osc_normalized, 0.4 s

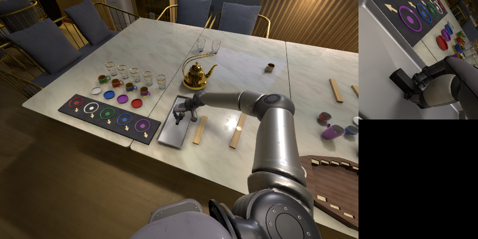R 559 -137 42, 0 0 -100, 57 82 0, 9, tips 13 30 105, 18 51 107, 3 51 107, -8 34 55. Base. Head -15 55. Camera 122 -21 674, 55 -15 -82, -26 -97 0

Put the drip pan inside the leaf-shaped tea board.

[-0.074, -0.197, 0.498, 0.001, 0.000, -0.184, 1.00, 0.000, 0.000, 0.000, 0.000, 0.000, 0.000, 0.000, 0.000, 0.000, 0.000, 0.000, 0.000, 0.000, 0.000, 0.000, 0.000, 0.000]
